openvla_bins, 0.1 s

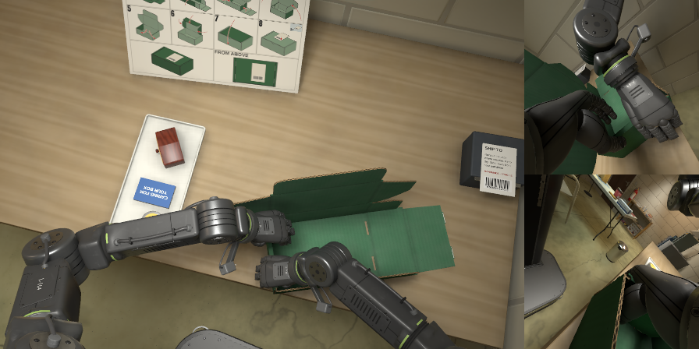R 26 234 1189, -1 30 95, -100 1 -1, 4, tips 13 32 102, 17 48 104, 3 50 104, -10 52 101, -23 54 92. L 19 138 1131, 0 31 95, -99 12 -4, 30, tips 13 -18 105, 18 -61 105, 3 -61 105, -10 -61 102, -23 -62 92. Base. Camera 2043, 0 -32 -95

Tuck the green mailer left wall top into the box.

128 128 128 128 128 128 0 128 128 128 128 128 128 128 128 128 128 128 128 128 128 128 128 131 139 128 128 126 94 128 128 128 128 128 128 128 128 128 128 128 128 128 128 128 128 128 128
